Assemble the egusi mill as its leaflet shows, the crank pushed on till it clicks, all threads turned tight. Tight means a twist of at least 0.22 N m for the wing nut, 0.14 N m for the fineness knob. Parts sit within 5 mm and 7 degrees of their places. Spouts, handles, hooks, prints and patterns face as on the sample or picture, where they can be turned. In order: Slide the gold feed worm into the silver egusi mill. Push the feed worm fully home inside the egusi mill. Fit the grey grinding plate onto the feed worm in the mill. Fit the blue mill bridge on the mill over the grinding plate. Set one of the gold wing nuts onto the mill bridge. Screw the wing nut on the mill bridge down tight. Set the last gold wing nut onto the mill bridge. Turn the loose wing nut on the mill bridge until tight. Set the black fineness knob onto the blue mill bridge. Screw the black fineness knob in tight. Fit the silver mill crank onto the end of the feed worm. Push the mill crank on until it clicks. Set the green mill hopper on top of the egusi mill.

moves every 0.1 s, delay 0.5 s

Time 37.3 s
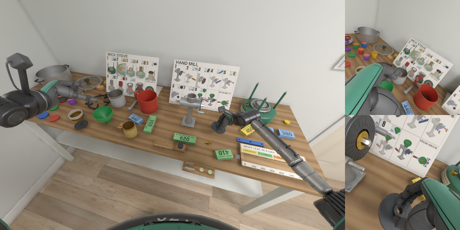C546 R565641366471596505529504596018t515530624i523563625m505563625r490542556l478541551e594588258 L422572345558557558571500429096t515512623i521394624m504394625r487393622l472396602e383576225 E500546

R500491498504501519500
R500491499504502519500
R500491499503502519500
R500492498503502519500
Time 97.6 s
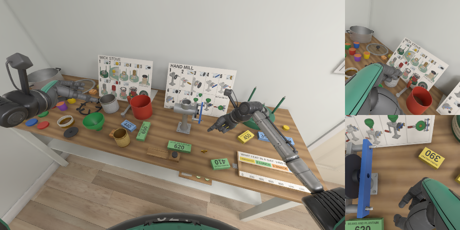C546 R547632352431571484544558568007t515531624i515563625m506543574r490540566l479539560e590591259 L422572345558557558571500429096t515512623i521394624m504394625r487393622l472396602e383576225 E500546

R497504490509486488500
R497504490509487488500
R497504489509487488500
R496504489508487488500
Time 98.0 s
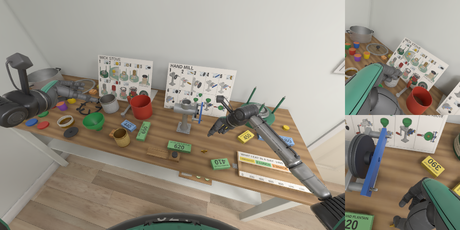C546 R546634348447583483539542582009t515529624i515564625m506543575r490540566l479540559e593591256 L422572345558557558571500429096t515512623i521394624m504394625r487393622l472396602e383576225 E500546

R497505489508487488500
R497506489508486488500
R497505490509487488500
R497504490508488489500
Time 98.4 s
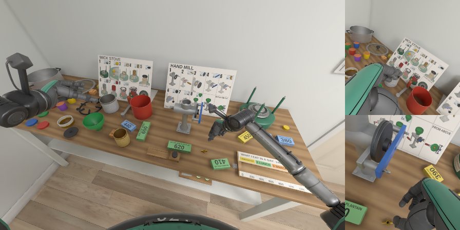C546 R546636344466593485528525593009t515529624i515564625m506543575r490540566l479540559e596590253 L422572345558557558571500429096t515512623i521394624m504394625r487393622l472396602e383576225 E500546

R498504491506490491500
R498503494504492493500
R499501497
R499500499501499499500
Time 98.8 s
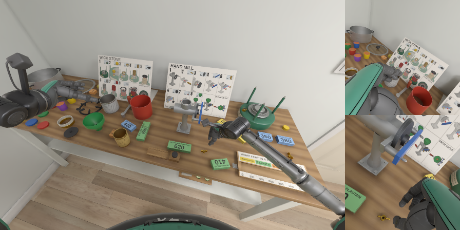C546 R545639340485598491513511599009t515529624i515564625m506543575r490540566l479540559e599589250 L422572345558557558571500429096t515512623i521394624m504394625r487393622l472396602e383576225 E500546

hold
R500500500
hold
hold
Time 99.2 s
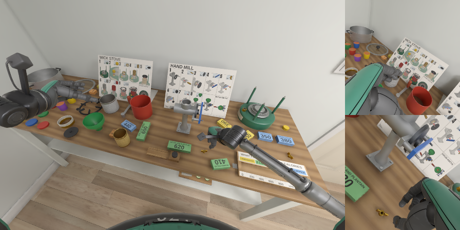C546 R545640337499600499500501600009t515529624i515564625m506543575r490540566l479540559e600588247 L422572345558557558571500429096t515512623i521394624m504394625r487393622l472396602e383576225 E500546

hold
R501500500
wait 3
R500505500
R499512501e499501501
R499522501500499500500
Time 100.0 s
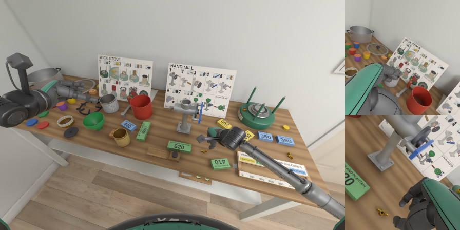C546 R545640337500600500499500600009t515529624i515564625m506543575r490540566l479540559e600588247 L422572345558557558571500429096t515512623i521394624m504394625r487393622l472396602e383576225 E500546

R498526502
R499526501
R499521501
R500516500
R499512500
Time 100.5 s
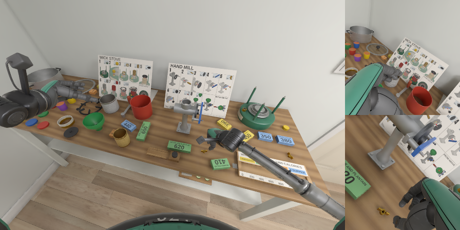C546 R544643337500600500499500600009t515529624i515564625m506543575r490540566l479540559e600588247 L422572345558557558571500429096t515512623i521394624m504394625r487393622l472396602e383576225 E500546

hold
R500502500
hold
hold
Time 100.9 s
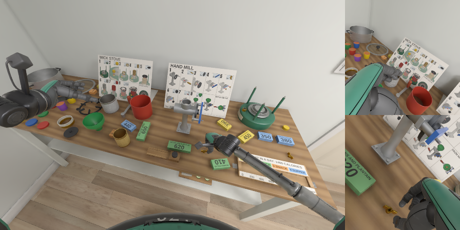C546 R544653337500600500498500600009t515529624i515564625m506543575r490540566l479540559e598590247 L422572345558557558571500429096t515512623i521394624m504394625r487393622l472396602e383576225 E500546

R500500500
R499502499501499500500
R498504499
R499505499
R500504500
R500505500
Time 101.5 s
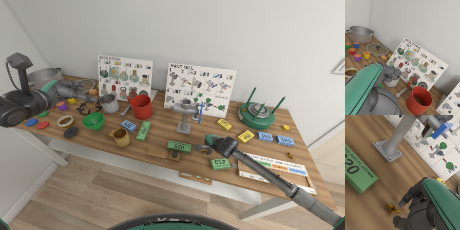C546 R544656337500600500498500600009t515529624i515564625m506543575r490540566l479540559e596591247 L422572345558557558571500429096t515512623i521394624m504394625r487393622l472396602e383576225 E500546

R500505500
R500505500
R500500500
hold
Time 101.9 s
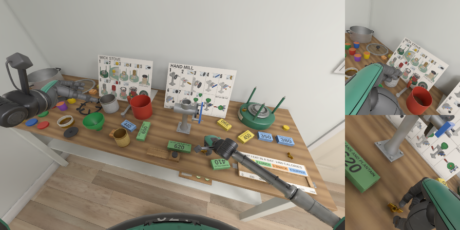C546 R544657337500600501497499600009t515529624i515564625m506543575r490540566l479540559e596592246 L422572345558557558571500429096t515512623i521394624m504394625r487393622l472396602e383576225 E500546

hold
hold
hold
Rt501501500
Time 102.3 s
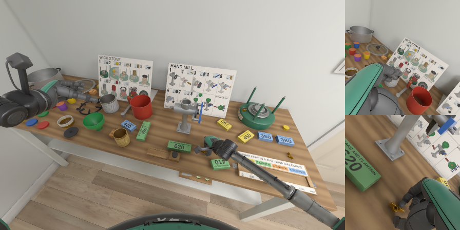C546 R544658337500600501497499600010t515529624i515564625m506543575r490540566l479540559e596592246 L422572345558557558571500429096t515512623i521394624m504394625r487393622l472396602e383576225 E500546

Rt501502500
R501499500500499500500t501504499i500498499r500500499
R501497501t501509498i501493498m500500498r500500498l500500499
R501496502499499500500t501512497i502489497m500500497r500500497l500500497
Rt501511497i502490497m500500497r500500497l501500497
Rt499497501i499504502m500500501r500500501l500499501
hold
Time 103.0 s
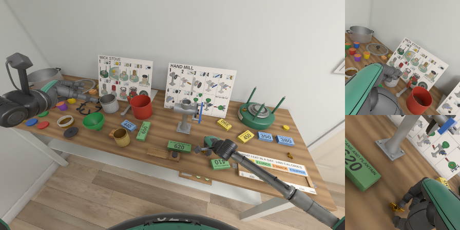C546 R544658337500600501497499600009t515529625i515564625m506543575r490540566l479540559e596592246 L422572345558557558571500429096t515512623i521394624m504394625r487393622l472396602e383576225 E500546

Rt499500500i499500500m500500501r500500501l500500501
Rt501509497i501490497m500500497r500500497l501501498
Rt501511497
Rt500497502i499503502m500500502r500500502l500500502
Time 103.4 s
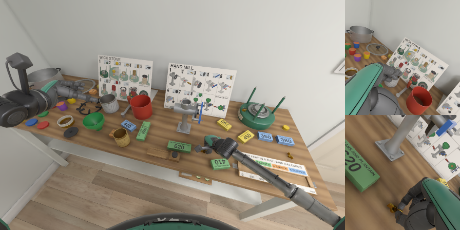C546 R544657338500600500496500600000t516539622i517555623m507544572r490540564l479540557e596591247 L422572345558557558571500429096t515512623i521394624m504394625r487393622l472396602e383576225 E500546

Rt500498501i500503501m500500503r500500503l500500502
Rt501503499i501497499m499500500r500501500l500500499
Rt501511496i502489496m500500497r500500497
hold
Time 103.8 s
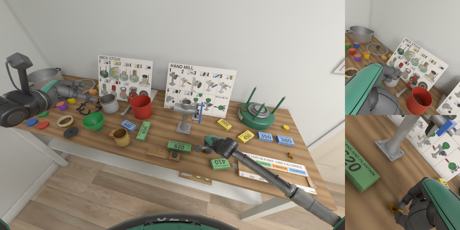C546 R544657337500600500496500600000t515539623i516556624m507543573r490540564l479539558e596591247 L422572345558557558571500429096t515512623i521394624m504394625r487393622l472396602e383576225 E500546

Ri501492497m500500497r500500497l501501498
Rm500500497r500500497l501501498
Rm500500497l501501498
Rm500500497r500500497l500500498
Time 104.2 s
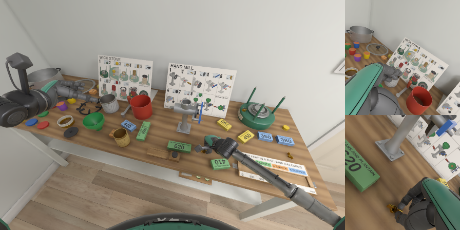C546 R544657337500600500496500600000t515539623i516556624m506543573r490540565l479539558e596591247 L422572345558557558571500429096t515512623i521394624m504394625r487393622l472396602e383576225 E500546

Rm500500497l500500498
hold
Rm500500497r499501498l500501498
R500498500
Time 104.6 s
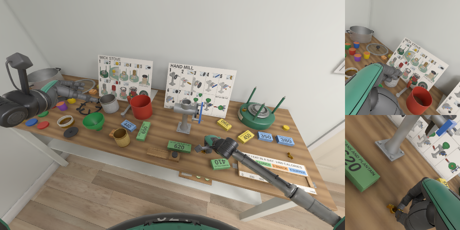C546 R544657337500600500496500600000t515540623i517554624m506544569r491540561l479540555e596591247 L422572345558557558571500429096t515512623i521394624m504394625r487393622l472396602e383576225 E500546

R500492500
R501483500501500501500m500501499r500501499
R502474503500502504500
R504471505499504507500
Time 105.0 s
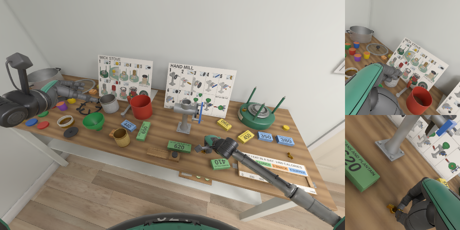C546 R544657337500600500496500600000t515540623i517554624m506544566r491540558l479541553e596591247 L422572345558557558571500429096t515512623i521394624m504394625r487393622l472396602e383576225 E500546

R505474509497505512500
R507482510496506515500r500502499
R508488512496507517500
R508491512497508517500
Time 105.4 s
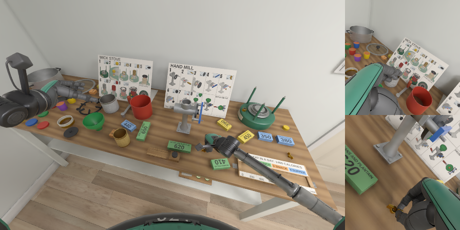C546 R544653337499600500496500600000t515540623i517554624m507544563r490541557l479541551e597591247 L422572345558557558571500429096t515512623i521394624m504394625r487393622l472396602e383576225 E500546

R508492512497508518500
R508492512497508518500
R508492512497508517500
R508493512497508516500
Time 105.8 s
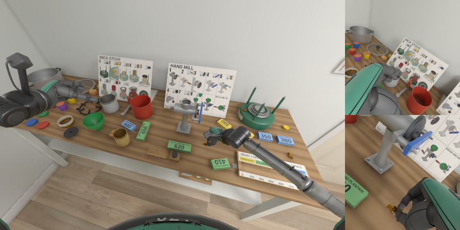C546 R545644341482598497503503600000t515540623i517554624m507545563r490543556l479541551e601588247 L422572345558557558571500429096t515512623i521394624m504394625r487393622l472396602e383576225 E500546

R508493511497508517500
R507493511497507517500
R507494510497507516500
R506494510497506514500
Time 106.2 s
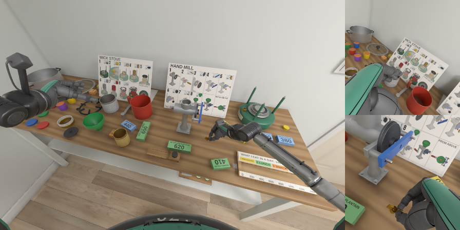C546 R548640346459591496512510599000t515540623i517554624m507545563r490543556l479541551e602586247 L422572345558557558571500429096t515512623i521394624m504394625r487393622l472396602e383576225 E500546

R505496507498505511500
R503497505499503507500
R501499502499502504500
hold
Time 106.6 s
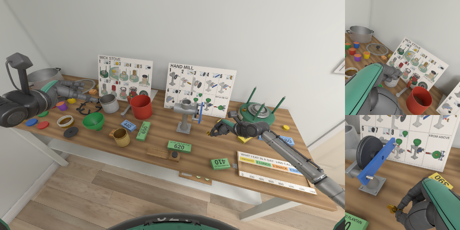C546 R550638350441581498519516597000t515540623i517554624m507545563r490543556l479541551e603586247 L422572345558557558571500429096t515512623i521394624m504394625r487393622l472396602e383576225 E500546

hold
hold
hold
hold
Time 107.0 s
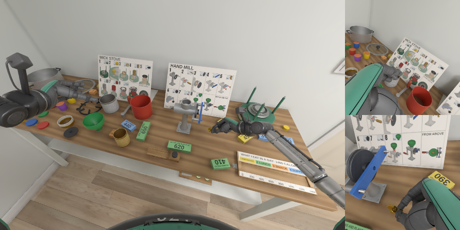C546 R551635353428570500522523595000t515540623i517554624m507545563r490543556l479541551e602586248 L422572345558557558571500429096t515512623i521394624m504394625r487393622l472396602e383576225 E500546

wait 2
B501500500
B507498500
B516496500
R500501501 B524495499
B526495499
B521496499
hold
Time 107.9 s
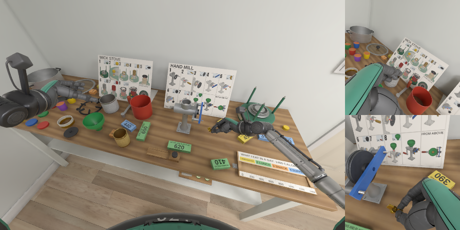C546 R551635353428569500522523595000t515540623i517554624m507545563r490543556l479541551e602587248 L422572345558557558571500429096t515512623i521394624m504394625r487393622l472396602e383576225 E500546

R499497496
hold
hold
hold
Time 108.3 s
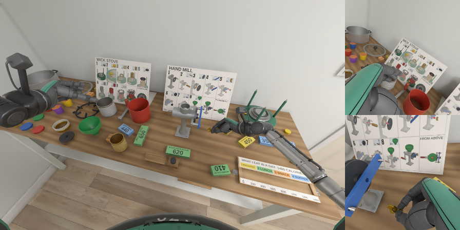C546 R551636352428569500522523595000t515540623i517554624m507545563r490543556l479541551e601587246 L422572344558558558571500429096t515512623i521394624m504394625r487393622l472396602e382576223 E500546

hold
hold
hold
hold
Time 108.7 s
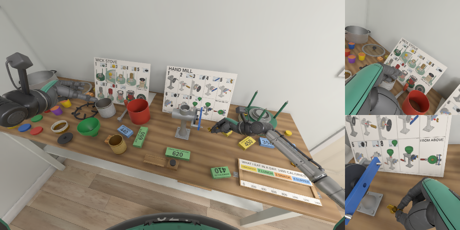C546 R551635353428569500522523595000t515540623i517554624m507545563r490543556l479541551e602587249 L422571345558557558571500429096t515512623i521394624m504394625r487393622l472396602e383576226 E500546

hold
hold
R501499502499501503500
R503498505499502506500
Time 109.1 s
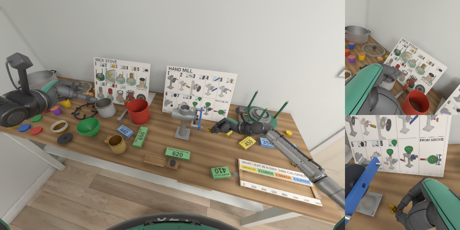C546 R551636352428569500522524595000t515540623i517554624m507545563r490543556l479541551e601586246 L422572344558558558571500429096t515512623i521394624m504394625r487393622l472396602e382576224 E500546

R505497507498504509500
R505495507498506512500
R506494508497507514500
R506494508497507516500
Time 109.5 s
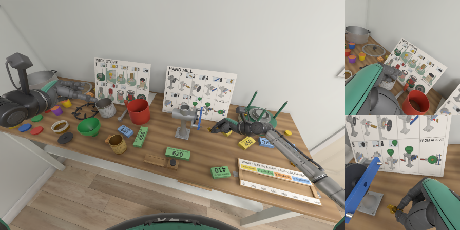C546 R551635353428569500522523595000t515540623i517554624m507545563r490543556l479541551e602587248 L422572345558557558571500429096t515512623i521394624m504394625r487393622l472396602e383576226 E500546

R507493510497507516500
R506494510497507517500
R506494510497507517500
R506494510496507517500t502509497
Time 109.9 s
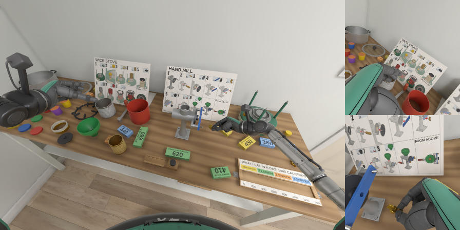C546 R552634355419558503525529592000t515540623i517554624m507545563r490543556l479541551e601587248 L422572344558558558571500429096t515512623i521394624m504394625r487393622l472396602e383576225 E500546

R506494510496508516500
R505493510496508516500
R503494510497508517500
R502494511497507516500
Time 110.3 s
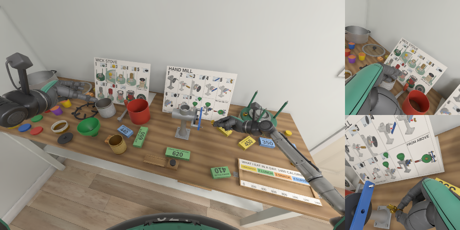C546 R554630359408539509525539589000t515540623i517554624m507545563r490543556l479541551e597590249 L422572344558557558571500429096t515512623i521394624m504394625r487393622l472396602e383576225 E500546

R495495512497506514500
R489495513498505511500
R485497510499503507500
R486499507
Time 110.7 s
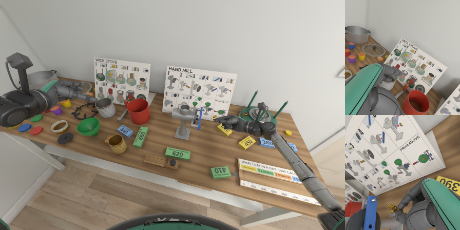C546 R556627364403518518524549584000t516541623i517555624m507545563r490543556l479541551e593592250 L422572345558557558571500429096t515512623i521394624m504394625r487393622l472396602e383576225 E500546

R491500504
hold
hold
hold
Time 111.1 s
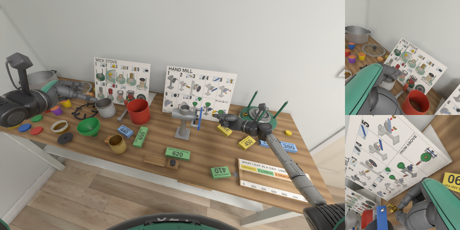C546 R554625369403500525521556580000t516541623i517555624m507545563r490543556l479541551e588595253 L422572345558558558571500429096t515512623i521394624m504394625r487393622l472396602e383576225 E500546

hold
hold
R500499500
hold
hold
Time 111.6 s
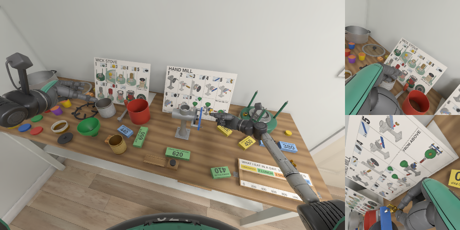C546 R551625370403500525521556580000t516541623i517555624m507545563r490543556l479541551e586595255 L422572345558557558571500429096t515512623i521394624m504394625r487393622l472396602e383576225 E500546

hold
R495500502500502501500
R491501503500504502500
R488502504501505503500
R490501503501505503500
R493501502501504502500
R498500501500502501500
hold
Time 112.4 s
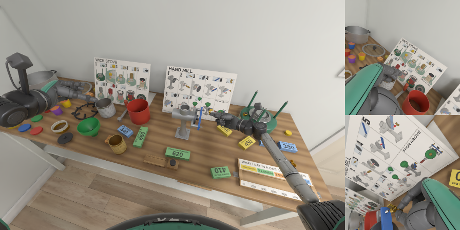C546 R550624371404499527521556580000t516541623i517555624m507545563r490543556l479541551e586595255 L422572345558558558571500429096t515512623i521394624m504394625r487393622l472396602e383576225 E500546

hold
hold
R498500500
R496500500
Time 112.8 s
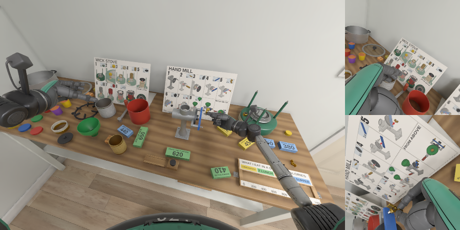C546 R547625372406495532524556579000t516541623i517555624m507545563r490543556l479541551e583597253 L422572345558557558571500429096t515512623i521394624m504394625r487393622l472396602e383576225 E500546

R495499501
R495499501
R495499502
R495500501
R495500501
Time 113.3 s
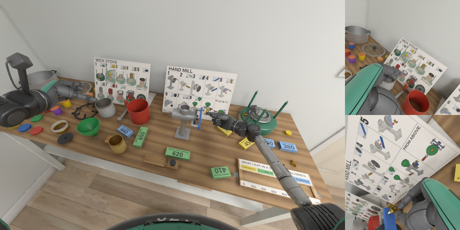C546 R547625372406495533524556579000t516541623i517555624m507545563r490543556l479541551e582598253 L422572345558557558571500429096t515512623i521394624m504394625r487393622l472396602e383576225 E500546

R495500501
R496500501
R500500500
hold
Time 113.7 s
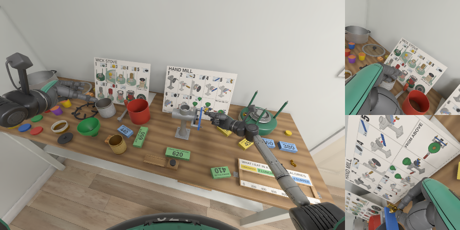C546 R544625373406495532524556579000t516541623i517555624m507545563r490543556l479541551e582598254 L422572345558557558571500429096t515512623i521394624m504394625r487393622l472396602e383576225 E500546

hold
hold
hold
hold
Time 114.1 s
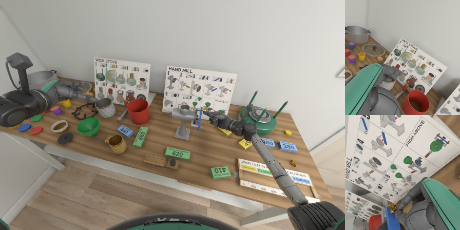C546 R543625373406495533524556579000t516541623i517554624m507545563r490543556l479541551e581598254 L422572345558557558571500429096t515512623i521394624m504394625r487393622l472396602e383576225 E500546

Rt501507498i501494498
Rt500503499i500498499
Rt500499500i500501500
Rt500499500i500501500
Rt500498500i500502500
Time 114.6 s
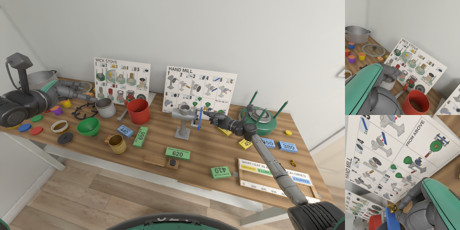C546 R543625373406495532524556579000t516541623i517554624m507545563r490543556l479541551e581598254 L422572345558557558571500429096t515512623i521394624m504394625r487393622l472396602e383576225 E500546

Rt500498500i499502500
Rt500494500i499506500m500500501r500499501l500500501
Rt500488501i499511501m500500502r500498504l500499502
Rt500488501i499510501m500499507l500498505
Ri500507501m500499504r500498506l500499503
Ri500503501m500497505r500500504
Rt500498500i500502500m500499504r500500504l500500502
Rr500500502
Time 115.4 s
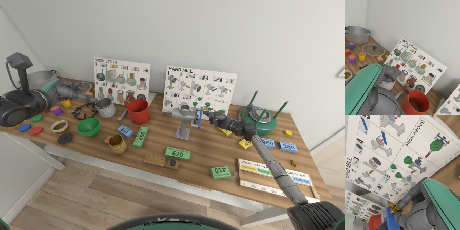C546 R543625373406495532524556579002t515535623i516560624m507545564r490543556l478541552e581598254 L422572345558557558571500429096t515512623i521394624m504394625r487393622l472396602e383576225 E500546

Rr500500502
Rm500501502r500500502l500500502
hold
Rr500499501
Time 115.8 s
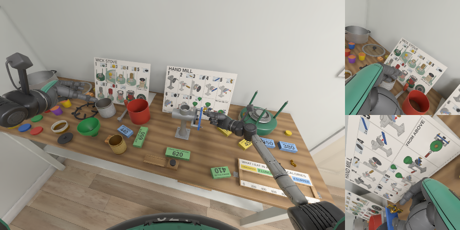C546 R543625373406495532524556579016t515525624i515569625m507542570r490541562l478540555e581598254 L422572345558557558571500429096t515512623i521394624m504394625r487393622l472396602e383576225 E500546

Rl501499501
R500499500500499499500l501499501
R500496499500497498500
R501494498501496497500
R501493497501495497500
R499495496500496497500
R498497495500497498500
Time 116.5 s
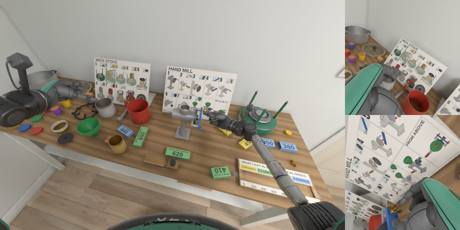C546 R543625373406495532524556579017t515524624i515570625m507543574r490540566l478539559e581598254 L422572345558557558571500429096t515512623i521394624m504394625r487393622l472396602e383576225 E500546

R498500492
R498499490
R497497489
R497493490
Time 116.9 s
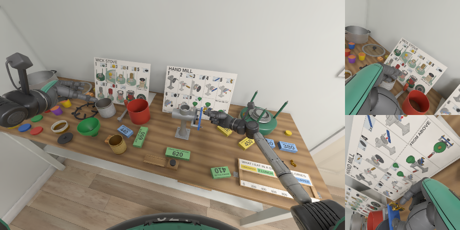C546 R543623372404499527522555581017t515524624i515570625m507543574r490540566l479539559e583597255 L422572345558557558571500429096t515512623i521394624m504394625r487393622l472396602e383576225 E500546

R497491492i500496500
R498488495i500494500
R499487499i500493500
R500486503i501491499
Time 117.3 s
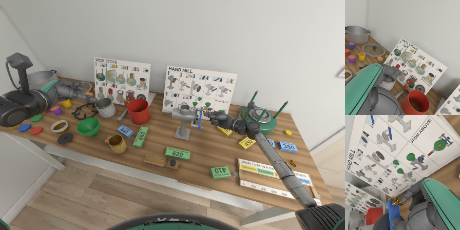C546 R542622369403500526521555581019t515524624i515573625m507543574r490540566l479539559e585597253 L422572344558557558571500429096t515512623i521394624m504394625r487393622l472396602e383576225 E500546

R501487507i502491499
R502488511
R502494512
R502499513
